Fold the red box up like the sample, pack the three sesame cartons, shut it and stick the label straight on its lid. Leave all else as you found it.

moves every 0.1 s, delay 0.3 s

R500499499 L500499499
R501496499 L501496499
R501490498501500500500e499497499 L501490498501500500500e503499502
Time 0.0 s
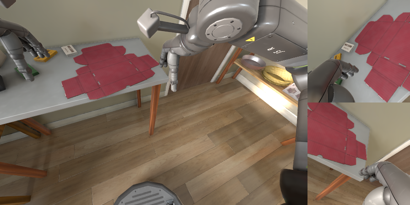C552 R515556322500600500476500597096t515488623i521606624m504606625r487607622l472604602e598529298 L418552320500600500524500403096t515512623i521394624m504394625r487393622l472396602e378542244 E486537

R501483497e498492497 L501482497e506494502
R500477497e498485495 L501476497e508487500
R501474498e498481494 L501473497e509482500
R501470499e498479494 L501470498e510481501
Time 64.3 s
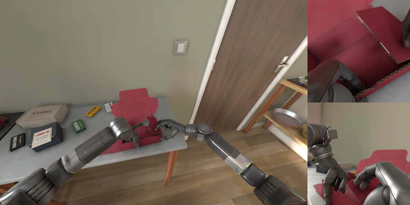C539 R509627339418554480446439558043t515518624i524576626m506575625r490540566l479539560e602615271 L479643332526593476521470407000t516468624i523455623m506455621r490457556l478458551e412605270 E486537

L500509496t500501500i500501500m500500499
Ri500499500 L500507497i500499500m500499500
Rm500502502 L500505496t500501500i500498500m500498500
L499502496t500501500i501495501m500496501
L499500497t500502499m501495501
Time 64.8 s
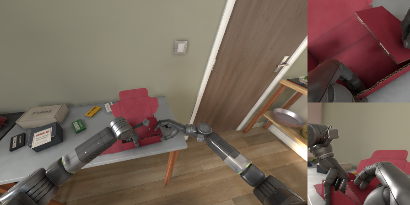C539 R509627338418554480446439557043t515518624i524576626m507576625r490540566l479539560e602616271 L479643332526593475521470407000t515470625i522455623m506455621r490457556l478458551e412605270 E486537

L499498498t500507500i503481503m501483504r500501504l500501503
Rm499500500 L499497499t500509500i501478502m501478504
L499497500t500505500i501477501m500476504r500502507l501502506
L499499500t499500500i500479500m499478504r500500504l500501503
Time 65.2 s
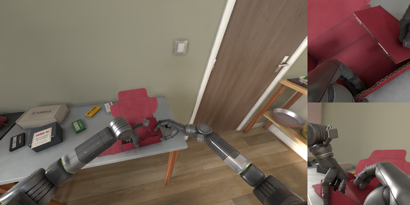C539 R509627338418554480446439557044t515518624i524575626m507577626r490540566l479539560e602616271 L479643331527593474521468408004t515472624i523453623m506452620r490457556l478458551e412605270 E486537

Rm500497499 L499495498t500496500i499484500m499482504r500499503l500500503
Rm500496499 L499489497t500496500m499485504r500500502l500500502
Rm500495499 L499485496i500499501m500489503e497492504
L500480496i501508501m500499501r500501502
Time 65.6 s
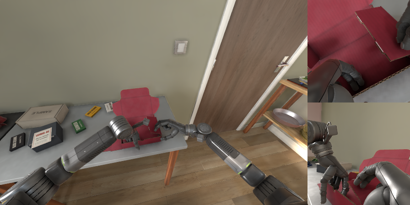C539 R509627338418554480446439558045t515518624i524575626m506579626r490540566l479539560e602616271 L480641331527593474521469407031t515477624i524429624m506433623r490459563l478460556e412605271 E486537

Rm499495499 L500468496500501500500i501510501m501509500r500501502l501500501
Rm499495499 L499459497500504500500m501512499
Rm499494499 L497466499502510501500i500504500r500501501
Rm499494499 L495482502503516501500l500501501
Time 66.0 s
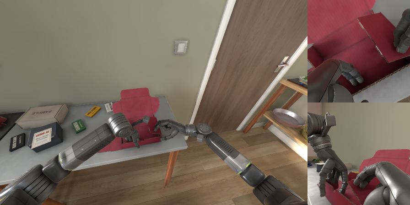C539 R509627338418554480445439557044t515518624i524575626m507578626r490540566l479539560e602616271 L480635329527593474521468408035t515474624i524427625m506421626r490459565l478460558e411602272 E486537

L493492504503519501500
L491494505503519500500
Rm500494498 L490495506503519500500
L489496507503519501500
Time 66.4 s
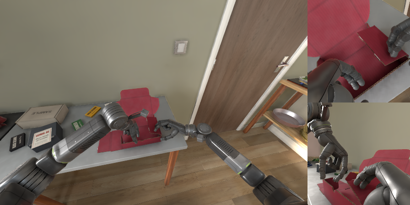C539 R509627338418554480445439557043t515518624i524575626m506577626r490540566l479539560e601616271 L478624329521594473506471405027t515474624i524432625m507432625r490460566l479461559e409597275 E486537

L488496509503519501500
L487496509504519501500
L487498509504519501500
Rm500496500 L488499508504519501500
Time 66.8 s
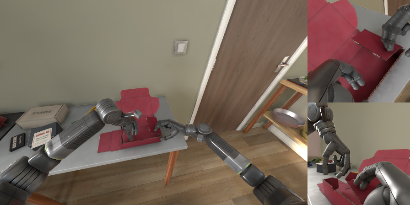C539 R509627338418554480445439557043t515518624i524575626m506575624r490540566l479539560e602616271 L474622332512595472480475405027t515474624i524433625m507432625r490460566l478461560e406594274 E486537

L489498508504519501500
Rm499497500 L490498508506518502500
L490499507507517503500
Rm499498500 L491500507509517504500
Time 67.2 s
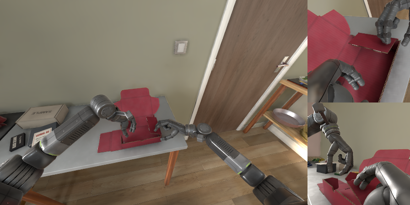C539 R509627338418554480445439557042t515518624i524575626m507575625r490540566l479539560e602616271 L469622336503597475456479413027t515474624i524433625m507432625r490460566l478461560e403591274 E486537

L491500507509516504500
L491499508509516504500
L490499508509517504500
Rm500498500 L490500508510517504500
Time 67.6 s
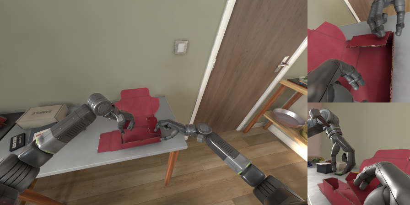C539 R509627338418554480445439557042t515518624i524575626m506575625r490540566l479539560e602616271 L465621340494599486436485425027t515474624i524433625m507432625r490460566l478461560e401590274 E486537

Rm500499500 L490501508510517504500
L490501508509516504500
L490500509509516504500e495495499
L490500509509516505500e495495499
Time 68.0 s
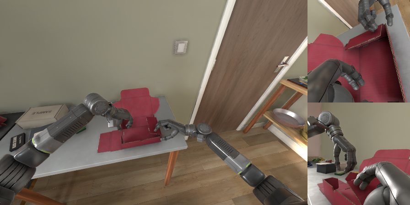C539 R509627338418554480445439557042t515518624i524575626m506575625r490540566l479539560e602616270 L461622344486599501421489440027t515474624i524433625m507432625r490460566l478461560e399588273 E486537

L490501510510516505500e496497498
L491502509509516504500e497499498
Rm499499501 L494501506506511502500
hold
